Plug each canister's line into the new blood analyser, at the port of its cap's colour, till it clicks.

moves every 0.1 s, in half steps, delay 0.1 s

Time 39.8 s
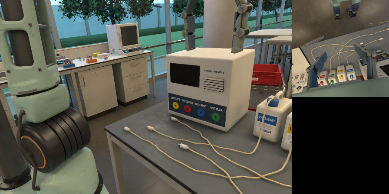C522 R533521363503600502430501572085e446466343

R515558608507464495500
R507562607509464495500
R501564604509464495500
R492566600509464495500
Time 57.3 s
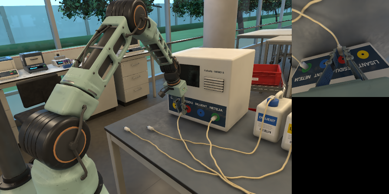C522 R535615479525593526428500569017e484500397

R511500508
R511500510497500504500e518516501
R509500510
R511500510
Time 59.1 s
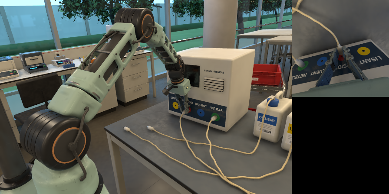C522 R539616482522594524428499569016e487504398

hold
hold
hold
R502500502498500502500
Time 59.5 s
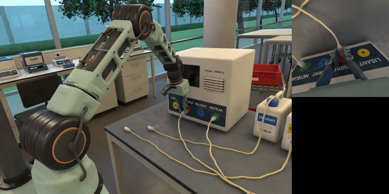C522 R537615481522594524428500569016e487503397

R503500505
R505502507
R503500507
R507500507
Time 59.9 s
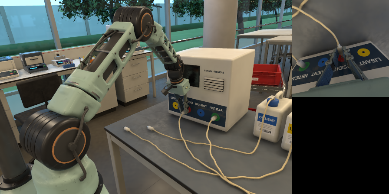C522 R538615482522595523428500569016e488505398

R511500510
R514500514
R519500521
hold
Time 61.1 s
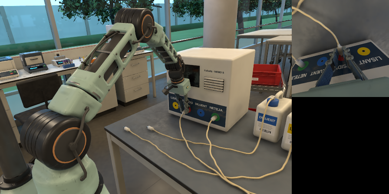C522 R538616482522595523428500569016e488505398

hold
hold
hold
R502498500
R506498503
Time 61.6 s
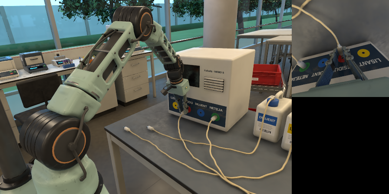C522 R537615481521595523428500569016e487504398

R505498505
R505500505
R507500507
R510500512
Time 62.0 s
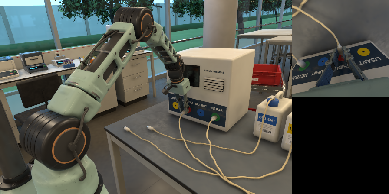C522 R538615482521595523428500569016e488506399

R513498516
R519498519
R519498519
hold
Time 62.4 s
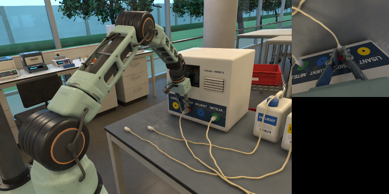C522 R539615483520596520428500569016e489508400

hold
R507500507
R498500498
R491500490
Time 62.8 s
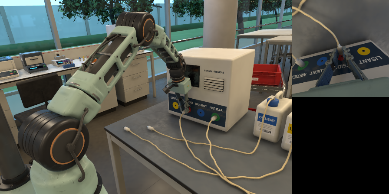C522 R539615483521595522428500569016e488506399

R488498486
R488498488
hold
hold
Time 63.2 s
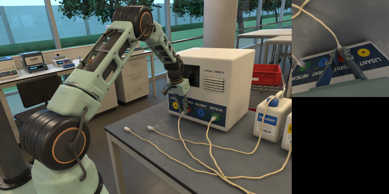C522 R537615481522595523428500569016e487504398

hold
R490504488498500502500
R480510476495500505500
R467526466488500512500
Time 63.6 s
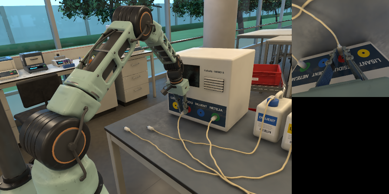C522 R536616479521595522428500569016e487503397

R462542461479502519500
R468558470478502521500
R481560483483500517500
R491544490490500511500
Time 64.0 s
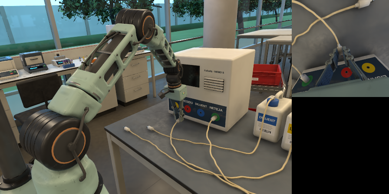C522 R529626473508599509428500570016e491510400

R496524497
hold
R500502500
hold
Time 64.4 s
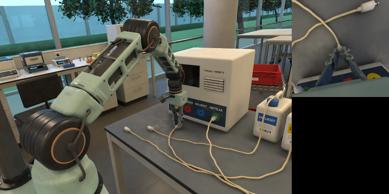C522 R528630472505600506428500570016e492513401

hold
R502502500500500500512
hold
hold
hold
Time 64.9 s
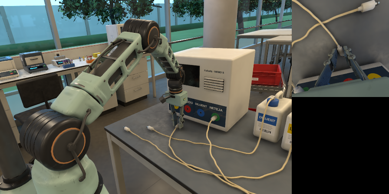C522 R528631472505600506428500570029e492513401

hold
hold
R500500500503500496500
R498500498508500491500
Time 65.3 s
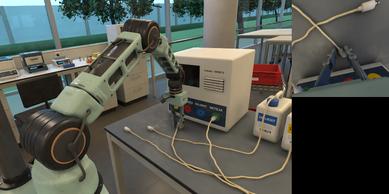C522 R529631472506600507428500570029e491512401

R497502495515500484500
R495506495524498478500
R495506495524498478500
R495502495519500481500
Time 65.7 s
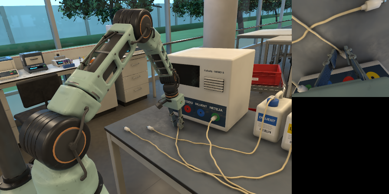C522 R527631471520596521428500569029e485504399

R496502497512500490500
hold
R500502500500500500500
hold
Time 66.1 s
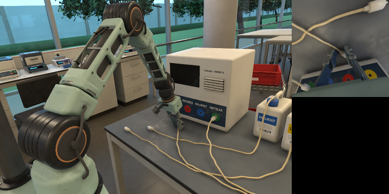C522 R527631471525593527427500569029e481501400

hold
hold
R504502503498492500513
R505502507498482500500
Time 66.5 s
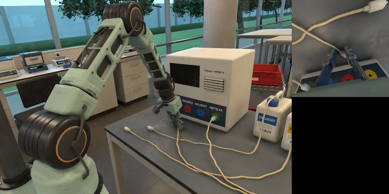C522 R527631471524593526426500567029e481502400

R508502513500470502500
R510504516499460504500
R511504518498454502500
R509504520498454502500
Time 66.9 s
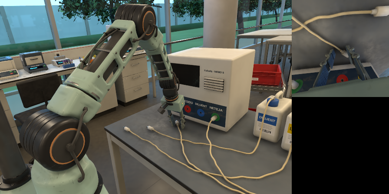C522 R529631473516594530411501545042e493505394

R505502517500464502500
R506502511502474502500
R503502507
R501502504502496500500
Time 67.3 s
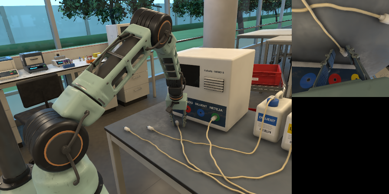C522 R530631476509595531404500527042e500509390

hold
hold
R501502506504492501500
R500504512506486499500
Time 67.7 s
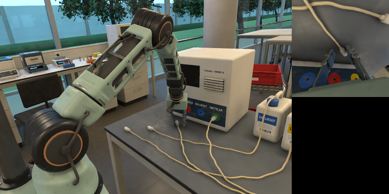C522 R530631476508594533403500524042e501509390

R500504510504490499500
R499504506502496500500
hold
hold
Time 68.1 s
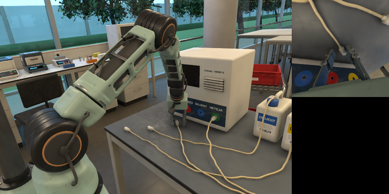C522 R530631478508593535402500520042e502510389

R500504502500500500460
R500504502500500500460
R500504502500500502460
R498502500
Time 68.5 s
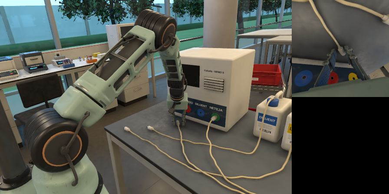C522 R530632478507593535402500520019e503510389

hold
hold
hold
hold
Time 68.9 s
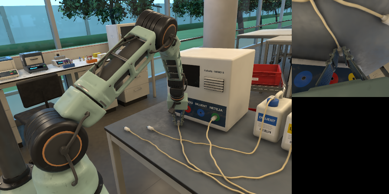C522 R530632478507593535402500520016e503510389

hold
hold
R497490495500502500500
R493476491500508500500
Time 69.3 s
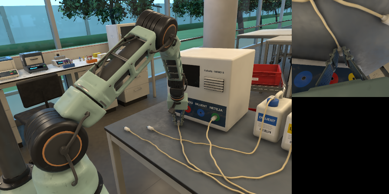C522 R529631477507593535402500520016e502509389

R488452488500526500500
R485438483500542500500
R500436490498554500500
R523446498498558500500e440470520
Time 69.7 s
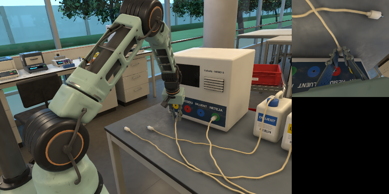C522 R527619474517593532412500547016e490498389

R537468518498550500500
R538490529500536500500
R526502527500518500500
R514502514
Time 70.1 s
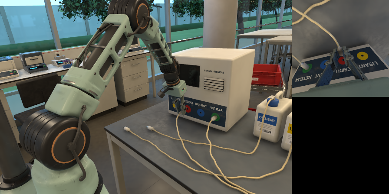C522 R535615479524594525428500569016e486500395

R505500505
hold
hold
R500500500500502500500
hold
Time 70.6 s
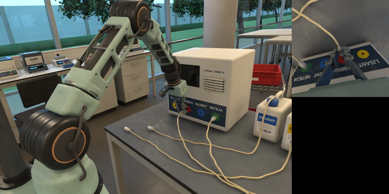C522 R535615480525593526428500569016e486501396

hold
R504498503
R505498505
R505498507
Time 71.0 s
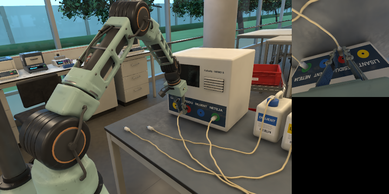C522 R536615480525593526428500570016e486501396

R507498507
R509498510
R510500512
R514500514
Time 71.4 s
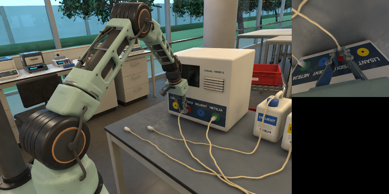C522 R538615482525593525428500570016e487503397

R515500517502502498500
R515498517
hold
hold
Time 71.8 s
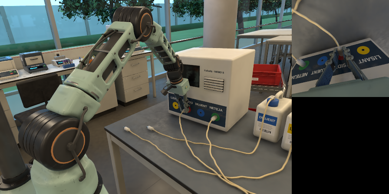C522 R539615483525594525429500571016e488505398

R515498517505498497500
R520498524507498495500
R527498531507500493500
R533498536507500493500
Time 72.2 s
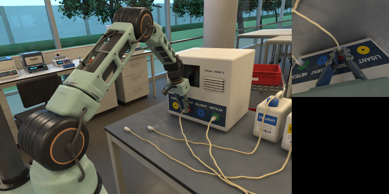C522 R539615483525594525429500570016e488506399

hold
hold
R517498519507500495500
R509498510505500497500
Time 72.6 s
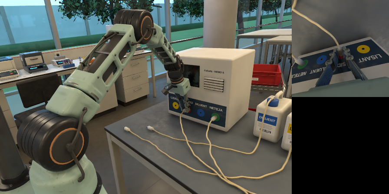C522 R540615484525594524429501570016e488506399

R503498505504500499500
R500498502
R500498500502500498500
hold
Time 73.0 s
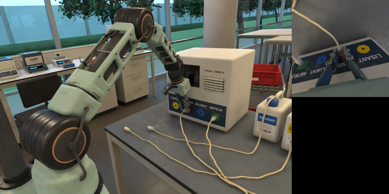C522 R540615484525594525429500570016e488505399

hold
R500498500500500500521
hold
hold
hold
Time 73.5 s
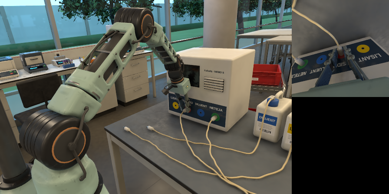C522 R540615484525594525429500570038e488505398

hold
hold
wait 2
R495488495
R484472487500498500500
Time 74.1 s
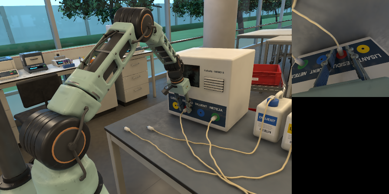C522 R540615484525594525429500570037e487504398

R463454476500490500500
R445446466500478500500
R437458467500458500500
R436478473500440500500
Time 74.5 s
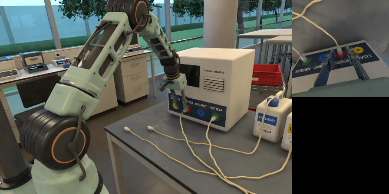C522 R531605479522593529421500561037e484493388

R439496480500432500500
R438502484500430502500
R436504485500430502500
R436504485500430502500
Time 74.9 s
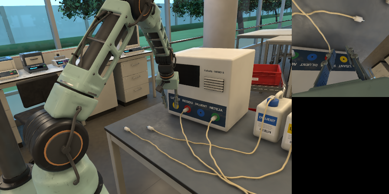C522 R517604474506593535401500516037e491490378

R436508485500430502500
R438512486502432502500
R441522488502432502500e553540486
R447532489500432500500e555552499
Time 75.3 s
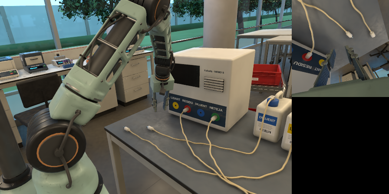C522 R503606471487593534407500465037e501496373

R459546493500440500500e549558512
R466556494500450502500e539556519
R480546497500470502500
R490528498500488500500
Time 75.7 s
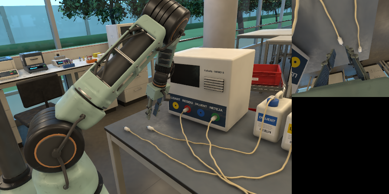C522 R494616470474593525429499430037e510507376

R496512497
hold
hold
hold
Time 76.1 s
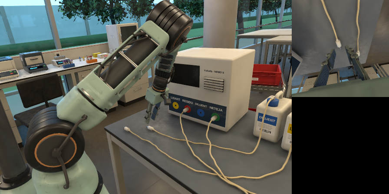C522 R493618469474593525431500428037e510507377

R499514504
R501532506
R501552506
R501562504
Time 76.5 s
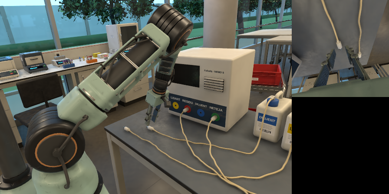C522 R493625470474593524431500428037e511511379

R502548502
R500526500
hold
hold
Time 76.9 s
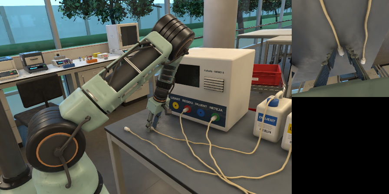C522 R494631471474593525431500428037e512515382

hold
R500502500500500500463
hold
hold
hold
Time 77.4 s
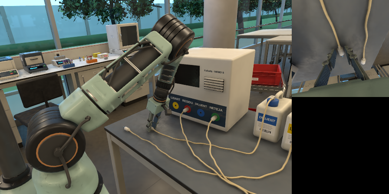C522 R494632471474593525431500428020e512515381

hold
R500500500
hold
hold
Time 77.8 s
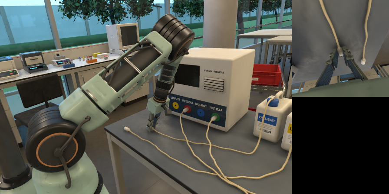C522 R494632471474593525431500428017e512515382

hold
hold
R500484500500502500500
R500464500500506500500
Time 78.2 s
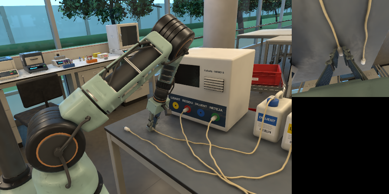C522 R494631471474593525430500428017e512514381

R498436498500522500500
R503414496500540500500
R521410493500556500500
R546422489498564502500
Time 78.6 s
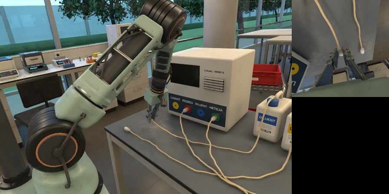C522 R496614470483593532413501451017e503499375

R574450484498568502500
R592480481500568500500
R601496480500568500500
R601500480498568500500
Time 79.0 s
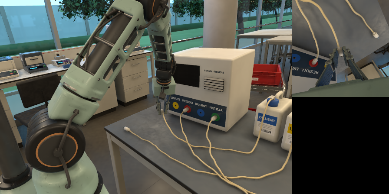C522 R514607465499593536400499500017e495490372

R603500481498570498500
R602500483498570498500
R601508490500568500500
R599518500500566500500
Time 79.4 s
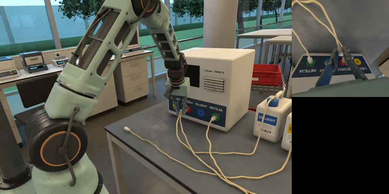C522 R536608462517593531413499549017e490490378

R581530513498548498500
R555534523498526498500
R533528520500512498500
R514516512
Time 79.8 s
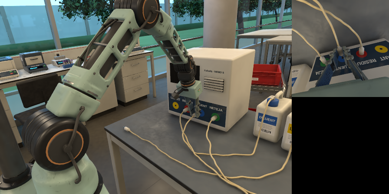C522 R550614465524594525428500569017e492498387

R503504507
R500502502
hold
hold
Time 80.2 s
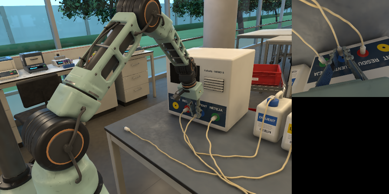C522 R550615466525593526428500569017e492498388

R502500502500502500500
R503500505
R503502505
R503500505
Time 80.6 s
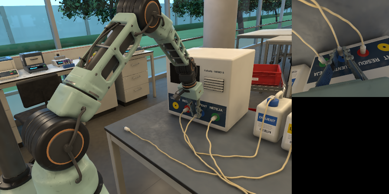C522 R551615466525593526429500570017e493499389

R507500507
R510500512
R514500514
R516500515
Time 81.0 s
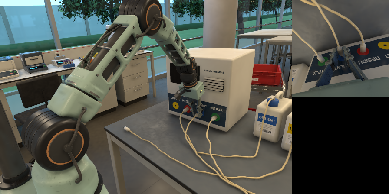C522 R552615468524594525429500570017e494501390

R514498514502500498500
hold
hold
R514498514505500497500
R521498522505500495500
